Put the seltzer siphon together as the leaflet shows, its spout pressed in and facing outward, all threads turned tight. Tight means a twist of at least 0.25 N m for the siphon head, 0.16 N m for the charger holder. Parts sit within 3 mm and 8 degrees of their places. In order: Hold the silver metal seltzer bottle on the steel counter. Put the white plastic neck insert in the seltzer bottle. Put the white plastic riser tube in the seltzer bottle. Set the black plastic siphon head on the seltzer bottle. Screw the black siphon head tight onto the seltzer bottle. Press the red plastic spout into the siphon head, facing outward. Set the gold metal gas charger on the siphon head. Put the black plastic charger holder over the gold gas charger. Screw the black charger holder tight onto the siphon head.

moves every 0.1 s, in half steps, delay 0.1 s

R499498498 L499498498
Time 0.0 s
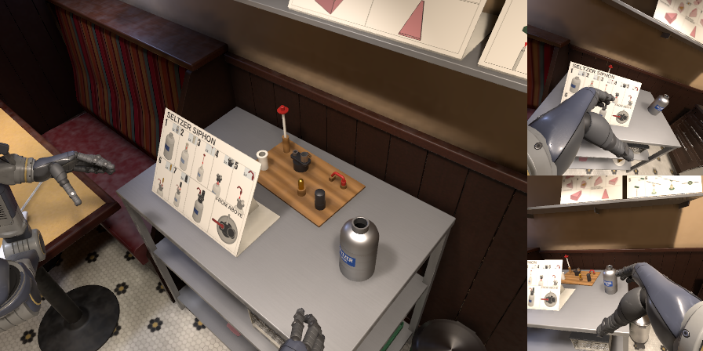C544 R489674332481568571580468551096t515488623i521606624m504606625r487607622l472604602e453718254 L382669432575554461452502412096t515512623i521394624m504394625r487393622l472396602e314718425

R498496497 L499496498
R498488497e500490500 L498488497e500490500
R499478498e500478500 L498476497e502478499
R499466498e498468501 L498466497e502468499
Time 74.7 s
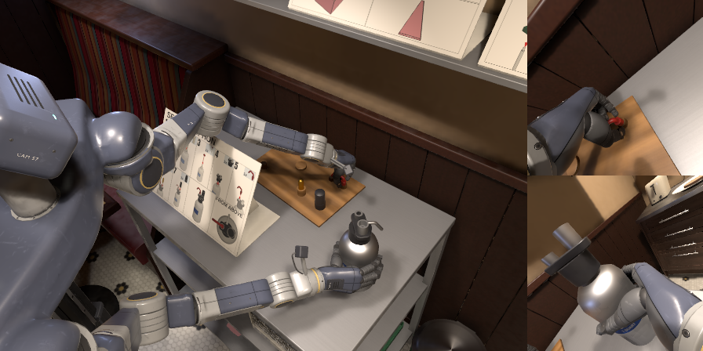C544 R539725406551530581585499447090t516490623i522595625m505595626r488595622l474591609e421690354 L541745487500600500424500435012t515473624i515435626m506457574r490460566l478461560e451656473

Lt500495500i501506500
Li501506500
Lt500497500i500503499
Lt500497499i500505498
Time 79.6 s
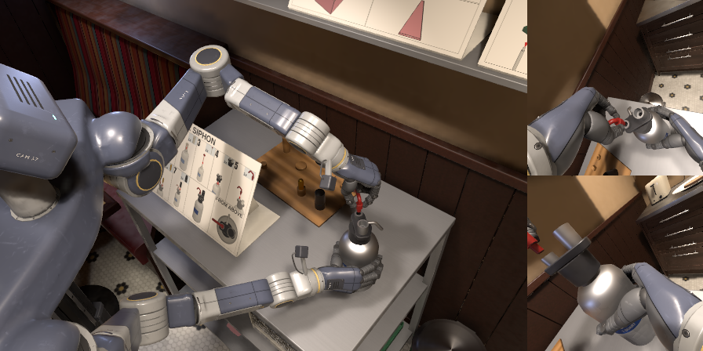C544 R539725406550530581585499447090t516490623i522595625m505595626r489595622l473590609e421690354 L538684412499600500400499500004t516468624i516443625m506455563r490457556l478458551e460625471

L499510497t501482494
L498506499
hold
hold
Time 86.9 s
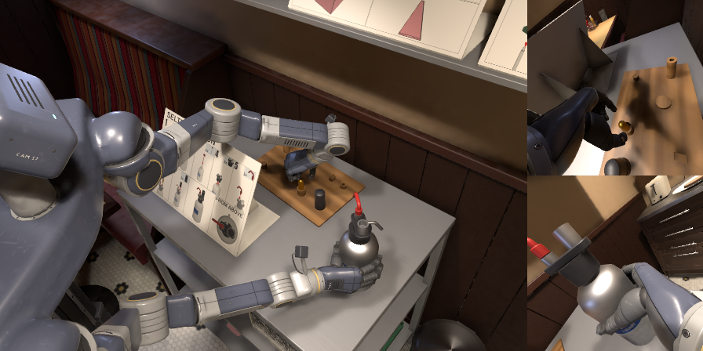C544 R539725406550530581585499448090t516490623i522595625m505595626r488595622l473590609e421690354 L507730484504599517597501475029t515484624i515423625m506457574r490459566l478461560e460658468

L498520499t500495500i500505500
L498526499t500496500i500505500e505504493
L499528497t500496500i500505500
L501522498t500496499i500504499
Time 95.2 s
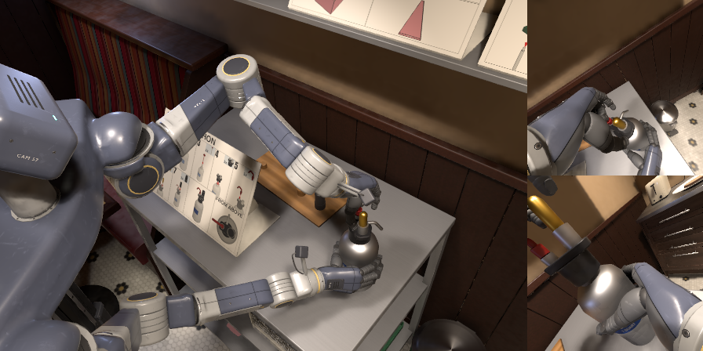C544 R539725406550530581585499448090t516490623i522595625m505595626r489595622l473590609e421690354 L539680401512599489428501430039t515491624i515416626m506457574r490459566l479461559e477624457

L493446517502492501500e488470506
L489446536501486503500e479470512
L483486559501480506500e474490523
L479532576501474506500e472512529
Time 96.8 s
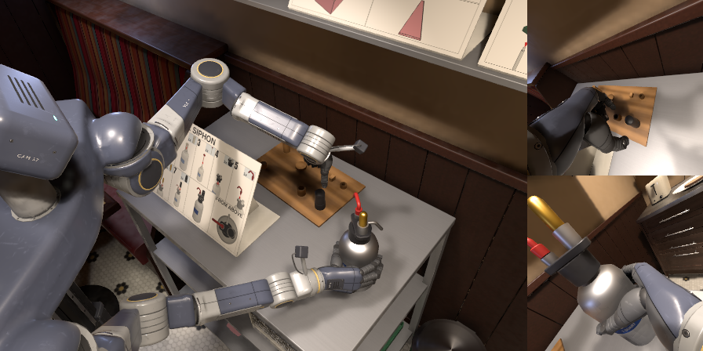C544 R539725406550530581585499448090t516490623i522595625m505595626r488595622l474590609e421690354 L523708461501600499493499400039t515491624i515416626m506457574r490460566l478461559e456634474

L492538526502490501500
L494526515502494501500
L495512507
hold
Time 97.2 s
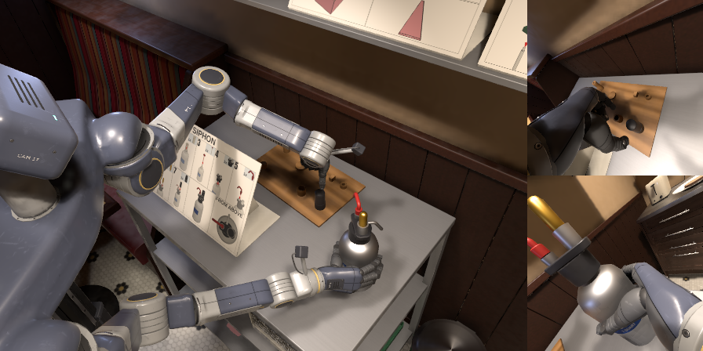C544 R539725406550530581585498448090t516490623i522595625m505595626r488595622l474590609e421690354 L521716467501600500500500400039t515491624i515416626m506457574r490460566l478461559e455640475

hold
hold
hold
L500508500500498500500e504500498
L499520502e504502498
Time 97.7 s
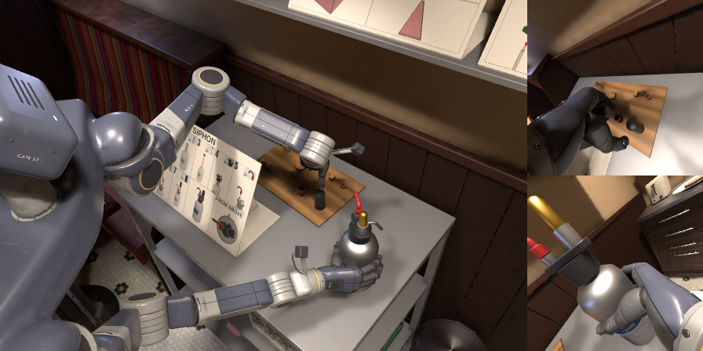C544 R539725406550530581585498448090t516490623i522595625m505595626r488595622l474590609e421690354 L521716467501600500500500400039t515491624i515416626m506457574r490460566l478461559e455640475

L497534505502498501500
L496542509502496501500
L498540506
L497530501
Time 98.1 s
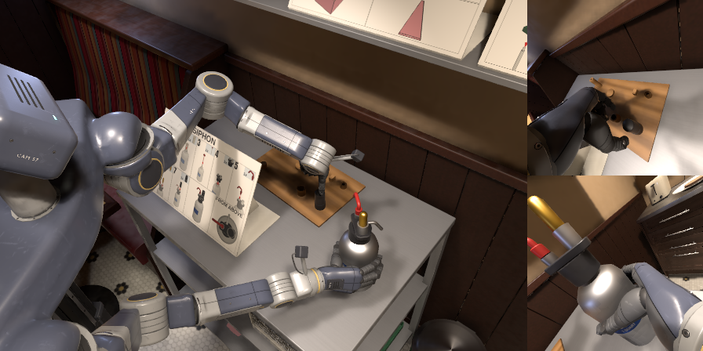C544 R539725406550530581585498448090t516490623i522595625m505595626r488595623l474590609e421690354 L521724469500600500503500400039t515491624i515416626m506457574r490460566l478461559e456643474

L498516499500500500500
hold
hold
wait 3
Rl499497501 Lt500502500i501496500m499500504
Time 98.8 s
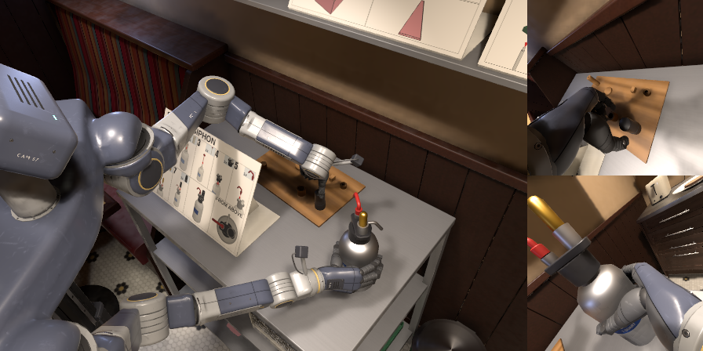C544 R539725406550530581585498448090t516490623i522595625m505595626r488595623l474590609e421690354 L521727469500600500503500400039t515491624i515416626m506457574r490460566l478461559e457646473

Lt500509501i503489501m499495523
Lt500516500i506483500m499472544
Lt500518499i506484498m499448543
Lt500512498i506490498m500450524
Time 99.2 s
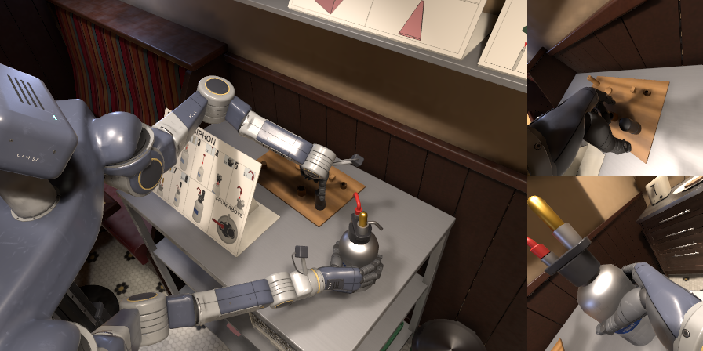C544 R539725406550530581585498448090t516490623i522595625m505595626r488595623l473590609e421690354 L521727469500600500503500400067t515503625i519401626m504441612r490460566l478461559e457646473

Li503496499m502465506
Lm502484500
hold
hold
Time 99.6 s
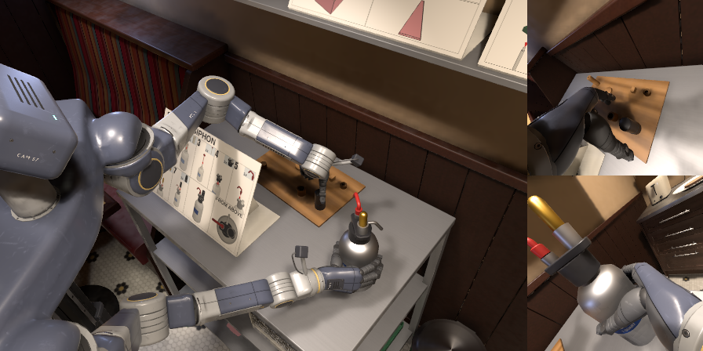C544 R539725406550530581585498448090t516490623i522595625m505595626r488595623l473590609e421690354 L521727469500600500503500400096t515512623i523394624m506395626r490460566l478461559e457646473

Lm500499500
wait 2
L498506499t500491501i500504501m500504500
L498512499t500483501i500512501m500512500
L498518499t500485501i500511500
L499522497t500487500i500508499m500512500
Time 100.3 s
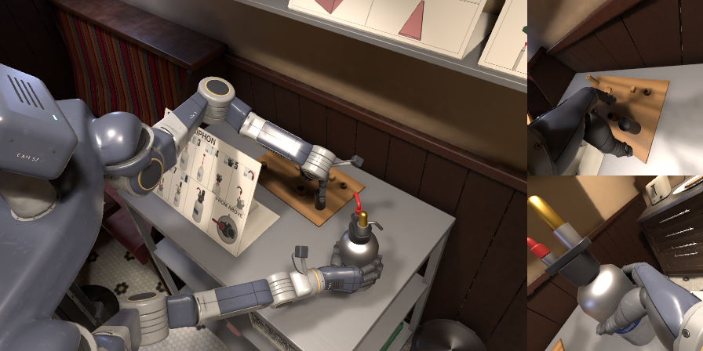C544 R539725406550530581585498448090t516490623i522595625m505595626r488595623l473590609e421690354 L521728469500600500503500400087t515503624i523401626m507399625r490460566l478461559e457647473

L499522497t500486500i500509499m500512500
L498520499t500488500i500512500m500512500e506508495
L498520499t500494500i500512500m500512500e506506495
L498518499t500497500i500505500m500505500
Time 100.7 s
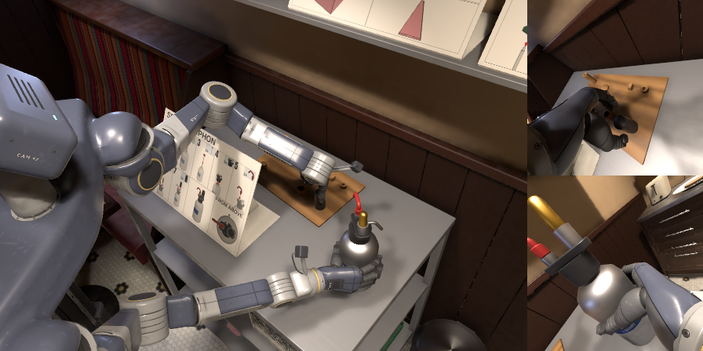C544 R539725406550530581585498448090t516490623i522595625m505595626r488595623l473590609e421690354 L521733469500600500503500400055t515485624i523415625m506415626r490460566l478461559e457649472

L499512497i500505500m500505500
L500506500t500498500i500502500m500502500
Lt500499500i500503500m500503500
Lt500495499i500503499m500503499r500500499
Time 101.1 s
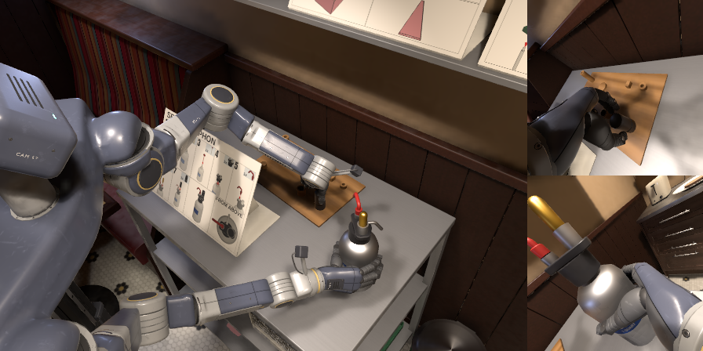C544 R539725406550530581585498448090t516490623i522595625m505595626r488595623l473590609e421690354 L521736469500600500503500400044t515482624i523423625m506423626r490460566l478461559e458651471

Lt499500500i500501500m500501500r500501500
Lt500501500r500501500
Lt500498500i500503500m500504500r500500501
Lt500489500i500512500m500512500r500499500
Lt500492500i501509500m500508500
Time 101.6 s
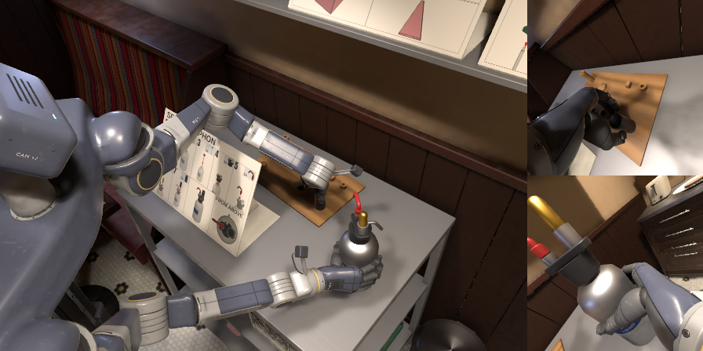C544 R539725406550530581585498448090t516490623i522595625m505595626r488595623l473590609e421690354 L521737469500600500503500400037t515479624i523427625m506427625r490460566l478461559e458651471

Rt495544502r501493500l501497501 Li500501499m500502499r500500499
Lt501490498i499502499m500503498r500500497l501500498
Lt501484495i499506498m500506497
Lr500500497l501500497
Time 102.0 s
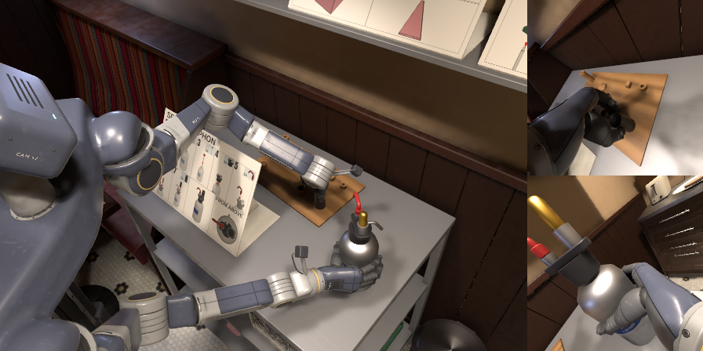C544 R539725406550530581585498448090t516490623i522595625m505595626r489595622l474590609e421690354 L521737469500600500503500400026t515473624i523432625m506432625r490460564l479461558e458651471

Lt501486496i499509498m499509497r500500497
L499496497r500500497l500500498
L499478497r500500497l500500498
L498456496m500508498r500500497l500499498
